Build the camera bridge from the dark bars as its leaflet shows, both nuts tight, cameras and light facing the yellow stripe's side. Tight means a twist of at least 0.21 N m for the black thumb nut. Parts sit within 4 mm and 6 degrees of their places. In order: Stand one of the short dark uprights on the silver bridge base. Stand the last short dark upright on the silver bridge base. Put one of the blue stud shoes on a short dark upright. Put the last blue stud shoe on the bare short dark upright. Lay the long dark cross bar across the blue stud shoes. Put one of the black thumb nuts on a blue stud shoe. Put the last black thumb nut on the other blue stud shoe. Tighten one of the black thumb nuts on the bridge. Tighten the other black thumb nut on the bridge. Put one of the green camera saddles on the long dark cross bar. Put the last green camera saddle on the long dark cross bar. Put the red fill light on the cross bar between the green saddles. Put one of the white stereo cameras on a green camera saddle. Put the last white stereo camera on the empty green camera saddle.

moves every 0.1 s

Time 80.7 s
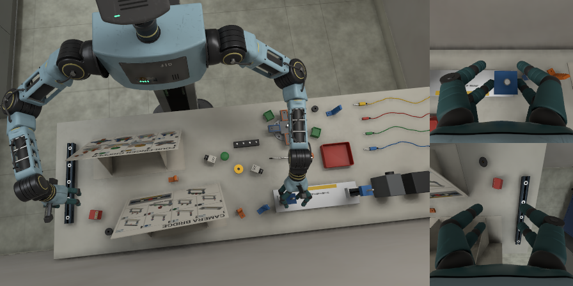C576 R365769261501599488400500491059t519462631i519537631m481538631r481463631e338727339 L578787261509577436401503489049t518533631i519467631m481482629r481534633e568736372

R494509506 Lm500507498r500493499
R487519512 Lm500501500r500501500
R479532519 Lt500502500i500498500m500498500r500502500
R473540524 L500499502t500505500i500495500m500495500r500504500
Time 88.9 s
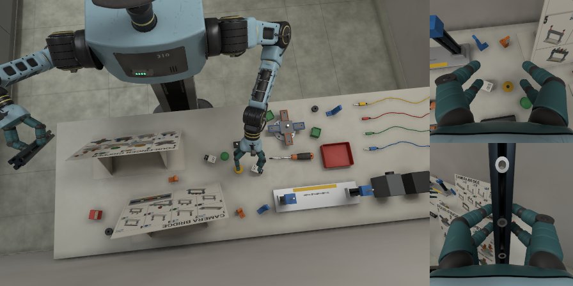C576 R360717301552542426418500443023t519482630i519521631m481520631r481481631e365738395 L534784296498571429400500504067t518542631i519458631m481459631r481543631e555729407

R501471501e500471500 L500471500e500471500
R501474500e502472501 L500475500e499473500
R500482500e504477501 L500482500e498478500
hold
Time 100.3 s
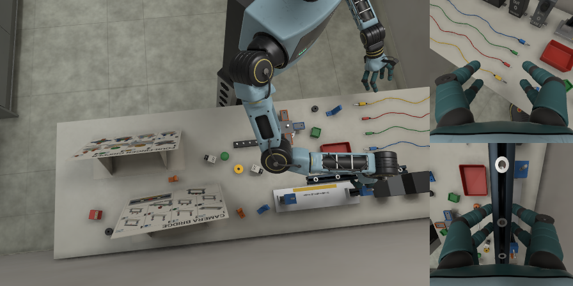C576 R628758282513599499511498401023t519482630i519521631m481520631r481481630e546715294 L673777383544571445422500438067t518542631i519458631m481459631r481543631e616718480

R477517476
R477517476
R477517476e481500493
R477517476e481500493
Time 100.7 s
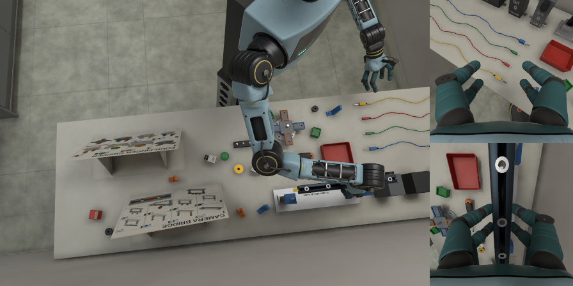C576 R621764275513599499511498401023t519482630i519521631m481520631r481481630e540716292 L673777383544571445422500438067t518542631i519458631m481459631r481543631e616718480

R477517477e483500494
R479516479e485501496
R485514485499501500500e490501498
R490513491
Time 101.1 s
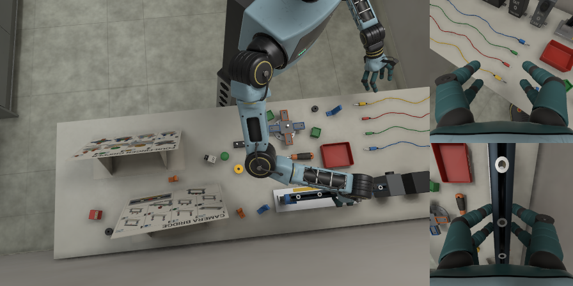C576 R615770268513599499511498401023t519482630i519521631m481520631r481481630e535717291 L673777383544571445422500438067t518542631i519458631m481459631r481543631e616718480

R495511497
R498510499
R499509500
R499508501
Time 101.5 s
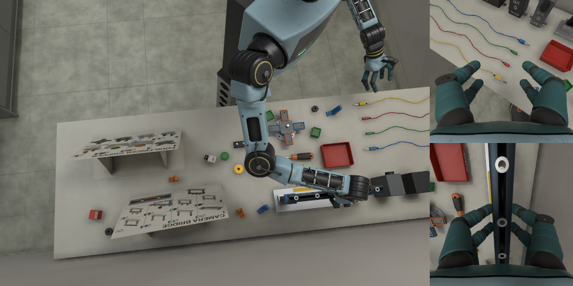C576 R614773267513599499510497401023t519482630i519521631m481520631r481481630e534717291 L673777383544571445422500438067t518542631i519458631m481459631r481543631e616718480

Ri500454469m500455466
hold
hold
hold
R499495500
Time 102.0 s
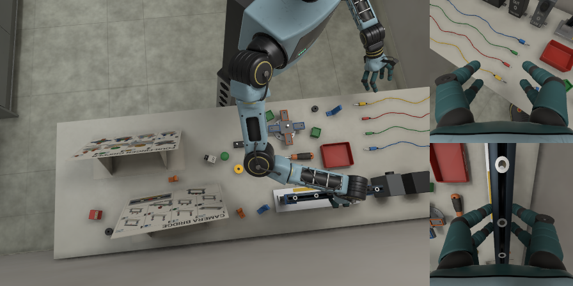C576 R614774268514599499510497401023t519482630i519521631m481520631r481481630e534718291 L673777383544571445422500438067t518542631i519458631m481459631r481543631e616718480

R499490501
R500483502
R503479505
R510476512
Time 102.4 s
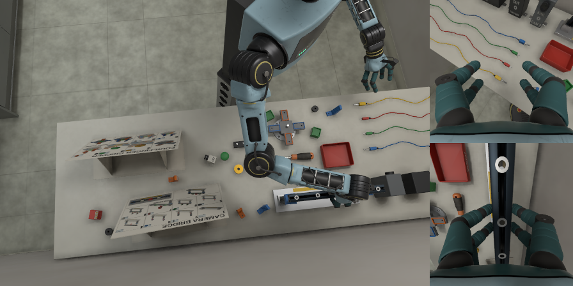C576 R615771268513599499510497401023t519482630i519521631m481520631r481481630e534717291 L673777383544571445422500438067t518542631i519458631m481459631r481543631e616718480

R517476520
R522476527
R524476530
R525476531
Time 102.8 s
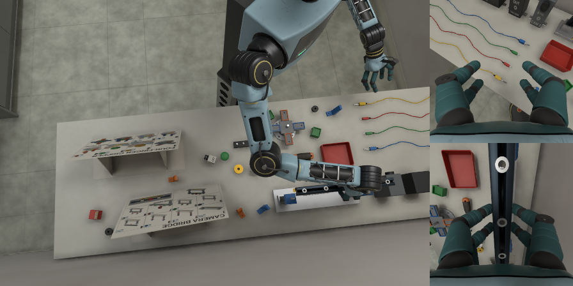C576 R621764275513599498510497401023t519482630i519521631m481520631r481481630e539716292 L673777383544571445422500438067t518542631i519458631m481459631r481543631e616718480

R525477531
R524477529
R522479527
R515484519
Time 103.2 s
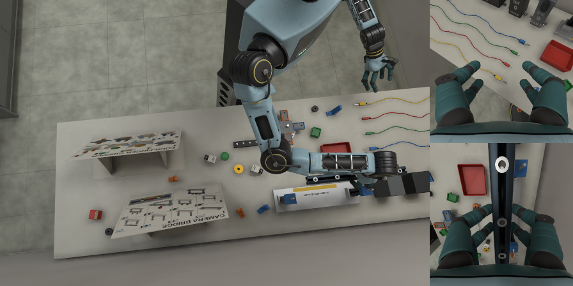C576 R629757284513599498510497401023t519482630i519521631m481520631r481481630e547715294 L673777383544571445422500438067t518542631i519458631m481459631r481543631e616718480

hold
hold
hold
hold
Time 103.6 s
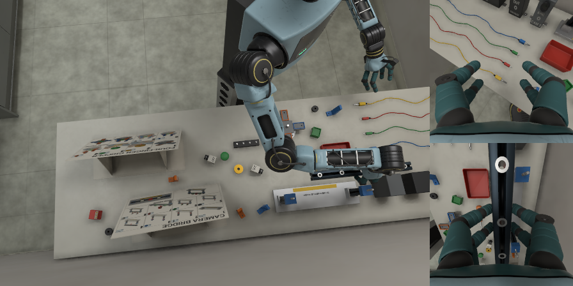C576 R631755287512599498510497401023t519482630i519521631m481520631r481481630e549715295 L673777383544571445422500438067t518542631i519458631m481459631r481543631e616718480

R492504493
R486510486
R480515480
R478516477
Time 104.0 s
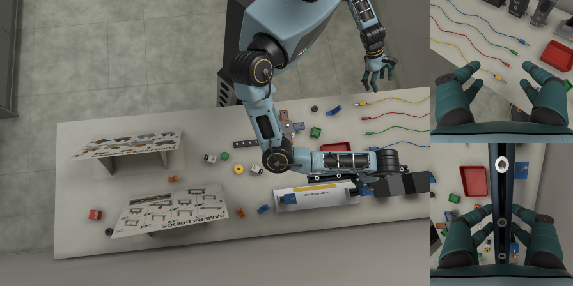C576 R629758283513599499511497401023t519482630i519521631m481520631r481481630e546716294 L673777383544571445422500438067t518542631i519458631m481459631r481543631e616718480

R477517476e479501492
R477517476500499499500
R477518477
R477517477
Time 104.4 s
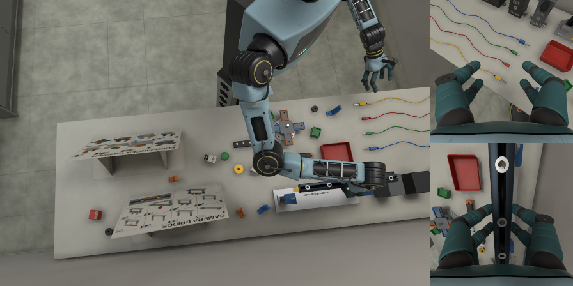C576 R622764276513599499511498401023t519482630i519521631m481520631r481481630e539716292 L673777383544571445422500438067t518542631i519458631m481459631r481543631e616718480

R478516478500500500500
R480516480
R485514486
R490513491
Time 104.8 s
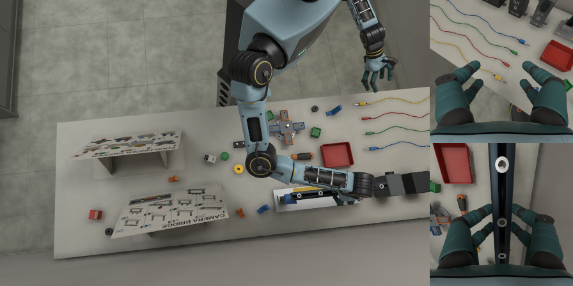C576 R616769269513599499511498401023t519482630i519521631m481520631r481481630e535717291 L673777383544571445422500438067t518542631i519458631m481459631r481543631e616718480

R495511497
R498509499
R499508501
R499507501
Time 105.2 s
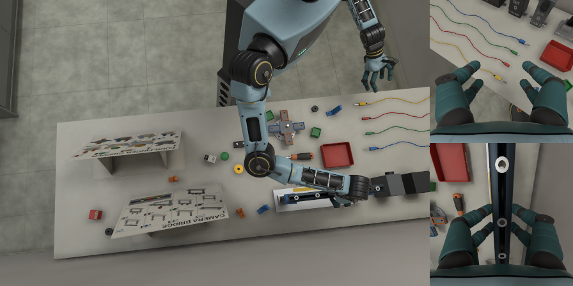C576 R615773268513599499511498401023t519482630i519521631m481520631r481481630e534718291 L673777383544571445422500438067t518542631i519458631m481459631r481543631e616718480

hold
hold
hold
hold
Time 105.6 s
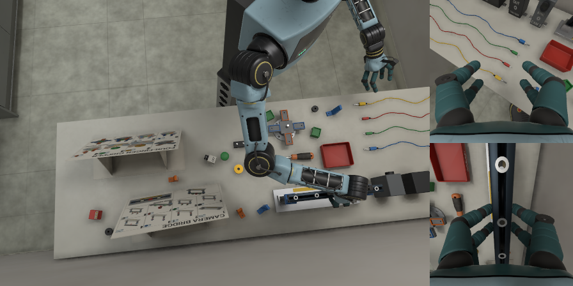C576 R615774268513599499511498401023t519482630i519521631m481520631r481481630e534718292 L673777383544571445422500438067t518542631i519458631m481459631r481543631e616718480

R499503501
R499508501
R499512501
R499513501t500528487m500455465r500543468
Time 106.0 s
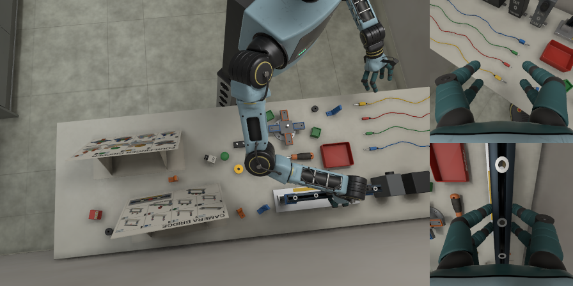C576 R615777268513599499511498401023t519482630i519521631m481520631r481481630e534719292 L673777383544571445422500438067t518542631i519458631m481459631r481543631e616718480

R499513501
R499513500
R499512501
R499512501
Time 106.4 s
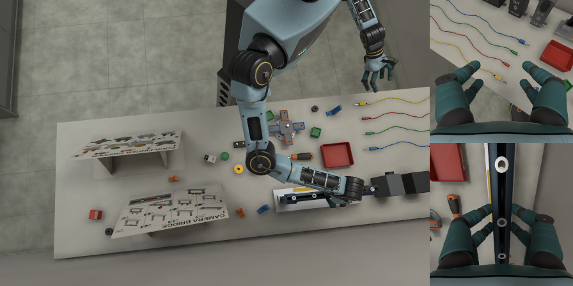C576 R615782268513599499511498401023t519481630i519520631m481520630r481481630e535720293 L673777383544571445422500438067t518542631i519458631m481459631r481543631e616718480

R499508501
hold
hold
hold
R499500500t500522491i500463480m500463477r500536479 L487507499504500503500t500496500i500504500m500503500r500495500
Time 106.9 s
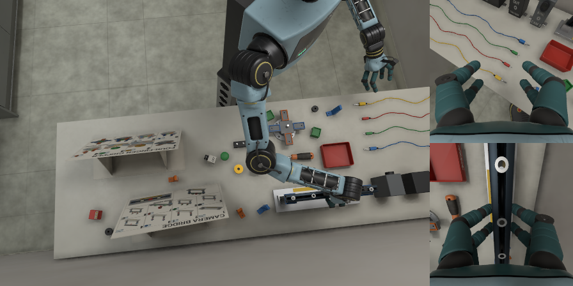C576 R615784268513599499511498401023t519481630i519520631m481520630r481481630e535720294 L673777383544571445422500438067t518542631i519458631m481459631r481543631e616718480

Rt500508498i500486496m500486495r500514495 L474515496508500507500t500491499i500513499m500514499r500487499
Rt500499500i500501500m500501500r500499500 L457525493514500511500t500497500i500504500m500503500r500496500
R498499501t500497500i500503500m500503500r500497500 L445532491517500514500t500489499i500516498m500516498r500484498
R498495501t500495500i500504500m500504500r500495500 L438537489520500516500t500502501i500496501m500496501r500503501
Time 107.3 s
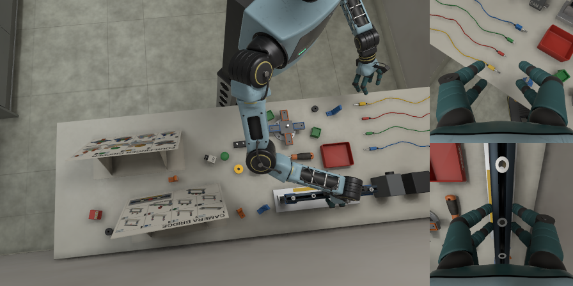C576 R615784268513599499511498401028t519479631i519523632m481523631r481479631e535720294 L662784382537581454422500438052t518535631i519467630m481467630r481534631e614723477

R498490500t500482500i500516499m500517500r500482500 L433540489522500518500e490529466
R498482500i500516499m500517500 L431541488522500519500i500492501r500508501e490529460
R498476501t500488500i500512499m500512500r500488500 L431541488522500519500r500504500
R498471501i500504500m500504500 L433540489522500518500
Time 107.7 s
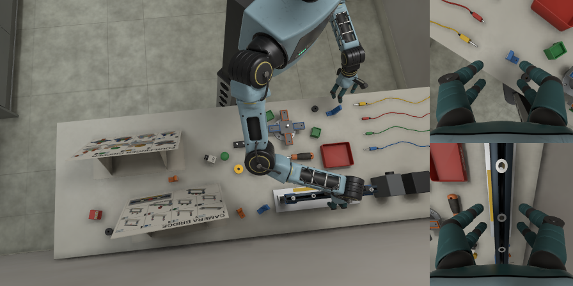C576 R614779268513599499511497401059t519463631i519537631m481538631r481464631e534719293 L641798379520595475422500437058t518537631i519463631m481463631r481537632e610732465

R497470501 L437538489521501517500
R497477501 L445532491518501515500
L456526492514500512500
R499495501 L471516496509500508500
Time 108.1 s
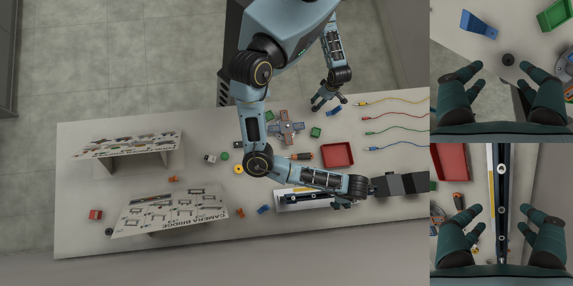C576 R614772268513599499511497401060t519462631i519538631m481538631r481463631e533718291 L623809376504600496422501438059t518537631i519462631m481462631r481538631e605739452

L485508498
hold
hold
hold
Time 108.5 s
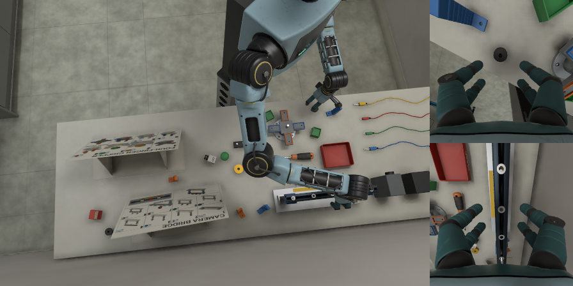C576 R614771268513599499511498401060t519462631i519538631m481538631r481463631e533718291 L619811376500600500422500438059t518537631i519462631m481462631r481538631e604740449

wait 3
R500499501
hold
R500499502
hold
hold
L500510502t500495500i500505500m500505500r500495500
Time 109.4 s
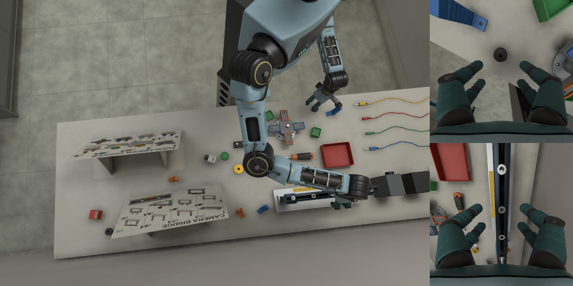C576 R614771268513599499511498401060t519462631i519538631m481538631r481463631e533718291 L619811376500600500422500438058t518537631i519462631m481463631r481538631e604740449

L501520502
L501527502t500495500i500505500
L500527501t500495500i500505500m500505500r500495500
L499526501t500495500i500505500m500505500r500495500e504502492
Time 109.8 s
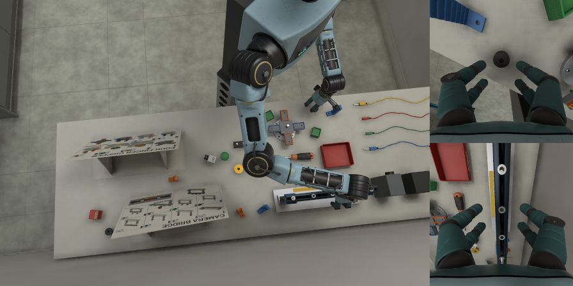C576 R614771268513599499511498401060t519462631i519538631m481538631r481463631e533718291 L619819376500600500422500438046t518531631i519468631m481468631r481532631e604740447

L499524501t500494500i500505500m500505500r500495500
L500517501t500494500i500505500m500506500r500494500
L500510501t500494500i500505500m500506500r500494500
Lt500494500i500506500m500506500r500494500
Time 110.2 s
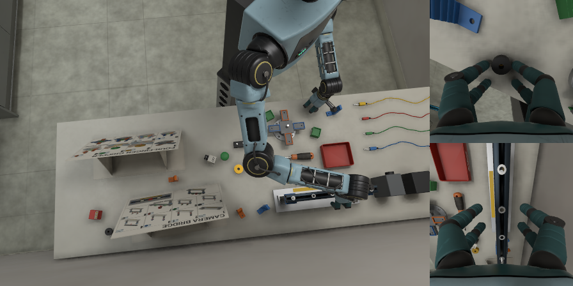C576 R614771268513599499511498401060t519462631i519538631m481538631r481463631e533718291 L619825376500600500422500438033t518524631i519474631m481474631r481526632e605741445

Lt500494500i500506500m500506500r500494500
Lt500494500i500506500m500506500r500494500
Lt500499500i500501500m500506500r500494500
Lt500500499m500506499r500494499
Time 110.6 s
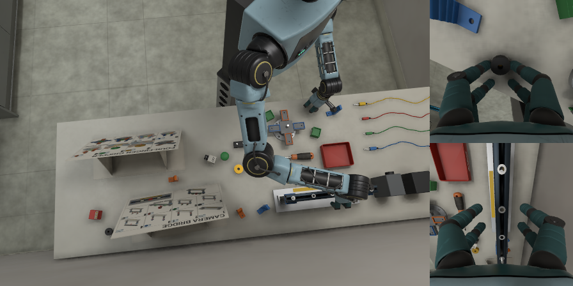C576 R614771268513599499511498401060t519462631i519538631m481538631r481463631e533718291 L619825376500600500422500438028t518521632i519476632m481481631r481519631e605741445

Lm500506499r500494499
R500499501 Lm500506500r500494500
hold
Lm500504500r500496500
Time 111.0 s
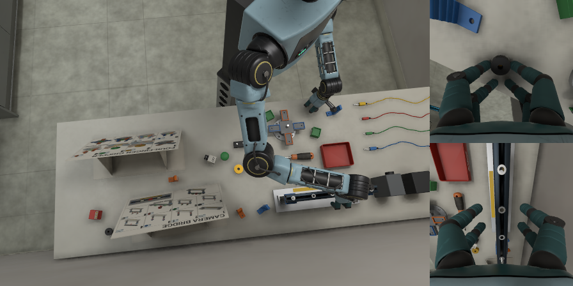C576 R614771268513599499511498401060t519462631i519538631m481538631r481463631e533717291 L619825376500600500422500438029t518521631i519476632m481487631r481513631e605741445

Lm500505500r500495500
Lm500505500r500495500
Lm500505500r500495500
Lm500505500r500495500
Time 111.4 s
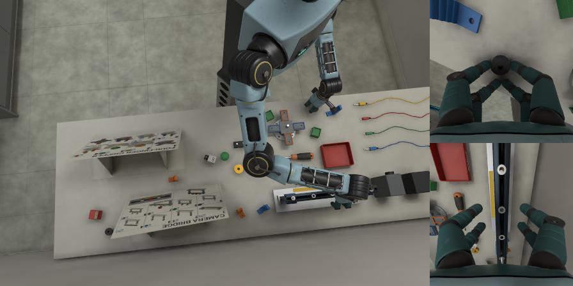C576 R614771268513599499511498401060t519462631i519538631m481538631r481463631e533717291 L619825376500600500422500438029t518521631i519476632m481492631r481508631e605741445

Lt500497499i500506498m500504498r500496498
Lt500491497i500515495m500511494r500489494
Lt500486495i500523491m500518489r500481489
Lt500485494i500524491m500520488r500480488
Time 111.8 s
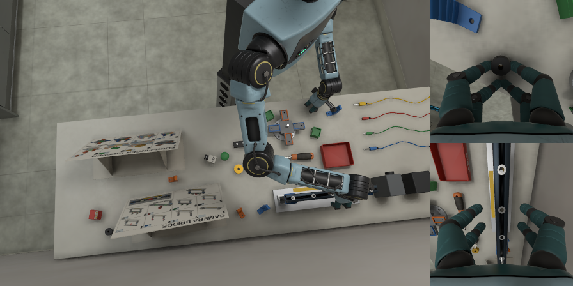C576 R614771268513599499511498401060t519462631i519538631m481538631r481463631e533717291 L619825376500600500422500438025t518520630i519478631m481495630r481506630e605741445

Lm500519489r500481489
Lt500486495
hold
hold
R492491507 L499494501
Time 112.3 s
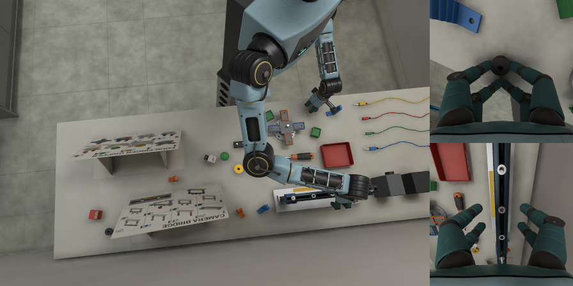C576 R614771268513599499511498401060t519462631i519538631m481538631r481463631e533717291 L619825376500600500422500438025t518519630i519478631m481495630r481505630e605741445

R484483515 L499488501
R473476525 L500478502
R464474534e460498495 L502471503500501500500
R455478542 L510468509500504500500
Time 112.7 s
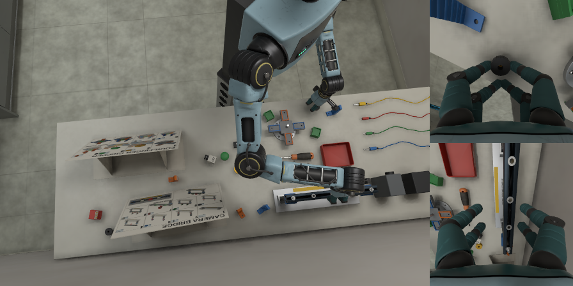C576 R607765274514599498511497401060t519462631i519538631m481538631r481463631e525718290 L619819376500600500422500438025t518519630i519478631m481495630r481505630e604740448

R450484547 L521468517500508500500
R450494547 L536470528500514500500
R454503544 L548472535500519500500
R462511537 L558471537501524500500e545479532
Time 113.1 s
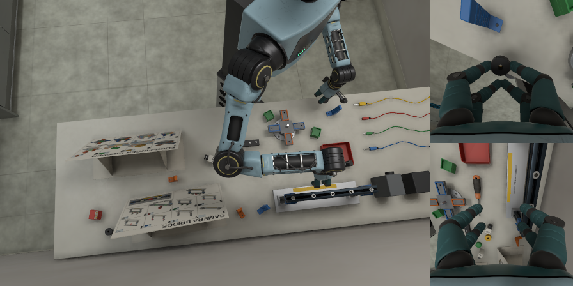C576 R592762288514599498511497401060t519462631i519538631m481538631r481463631e509717291 L628810383500600499415500448025t518519630i519478631m481495630r481505630e610737456

R471515529 L564470535501527500500
R481512518 L568466527501530500500
R490507510 L569464517500532500500
L568461504500535500500
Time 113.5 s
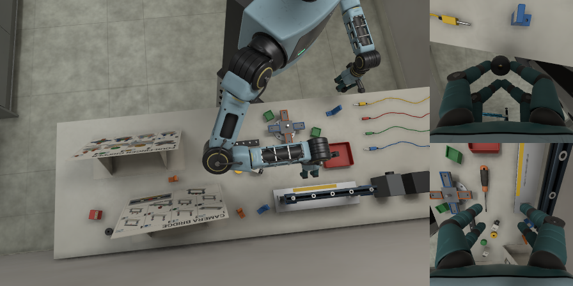C576 R585766295513599499511497401060t519462631i519538631m481538631r481463631e501716293 L649800392500600500403500477025t518519630i519478631m481495630r481505630e626729463

L565459491500536500500
L559459475500536500500
L553460462500536500500
L545462450500534500500
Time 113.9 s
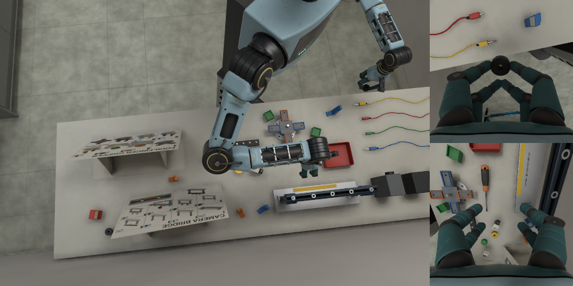C576 R585766296513599499511498401060t519462631i519538631m481538631r481463631e501716293 L669787386500600500401500516025t518519630i519478631m481495630r481505630e640725457

L538464441500532500500
L531466435500529500500
L526468431500527499500
L520471432499524499500
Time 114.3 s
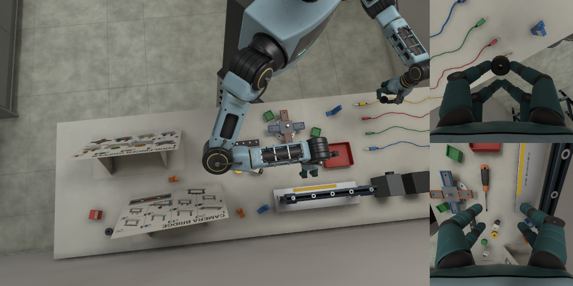C576 R585766296513599499511498401060t519462631i519538631m481538631r481463631e501716293 L680777366499600501412499548025t518519630i519478631m481495630r481505630e650724437

L515475434499521499500
L511479443499517499500
L508483454499513499500
L504489471499508499500
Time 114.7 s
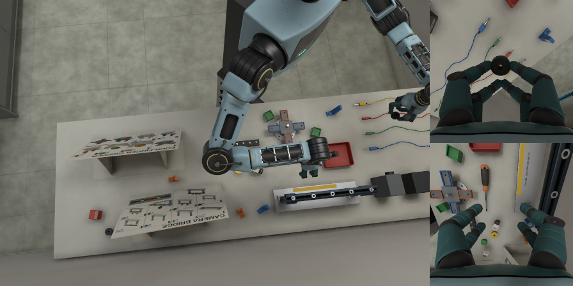C576 R585766295513599499511498401060t519462631i519538631m481538631r481463631e501716293 L685770347499600501424499565025t518519630i519478631m481495630r481505630e654719417

hold
hold
hold
hold
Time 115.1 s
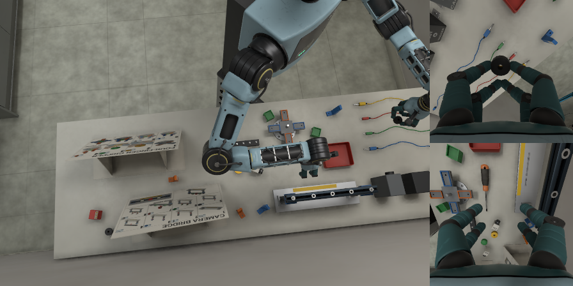C576 R585766296513599499511498401060t519462631i519538631m481538631r481463631e501715293 L685769343500600500427500568025t518519630i519478631m481495630r481505630e654718413

hold
hold
L500500501500501500500 B498496498
B495490496
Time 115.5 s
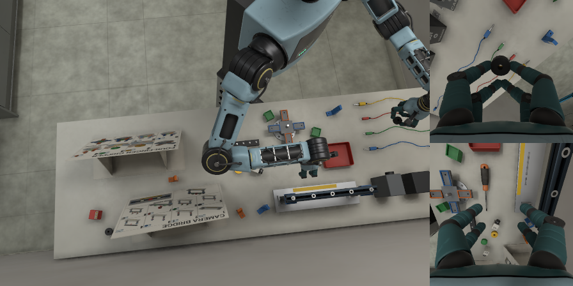C576 R584766295513599499511498401060t519462631i519538631m481538631r481463631e500715293 L685769342500600500427500569025t518519630i519478631m481495630r481505630e654718413

B491482492
L495497499 B487474489
B484467486
B481461483
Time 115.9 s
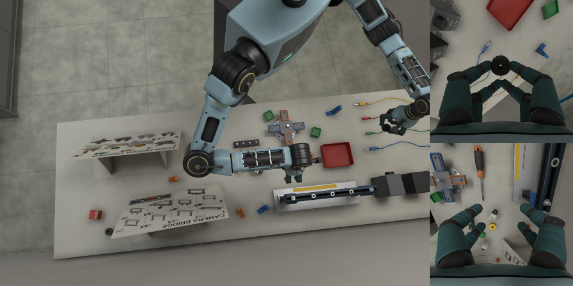C576 R568766290513599498507498400060t519462631i519538631m481538631r481463631e486715290 L670769333500600500430500571025t518519630i519478631m481495630r481505630e643718406

B478455480
B475450478
L499499501 B472446476
B470442474
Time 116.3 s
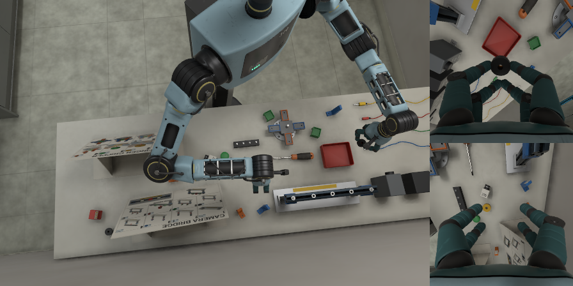C576 R538766280513599498501498400060t519462631i519538631m481538631r481463631e458715287 L643769317500600500435500576025t518519630i519478631m481495630r481505630e622718392

B469439473
B468437472
B467436471
B467436471
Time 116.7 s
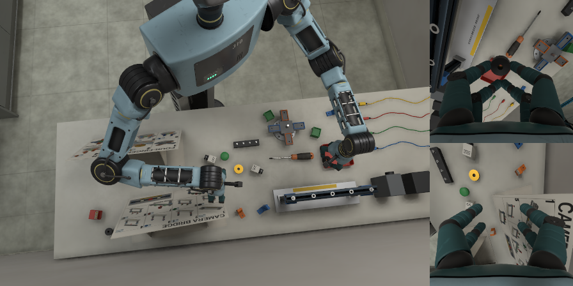C576 R499766272513599497492498400060t519462631i519538631m481538631r481463631e421715285 L606769300500600500441500581025t518519630i519478631m481495630r481505630e593718377

B468437472
B468438473
B469441474
B471444475
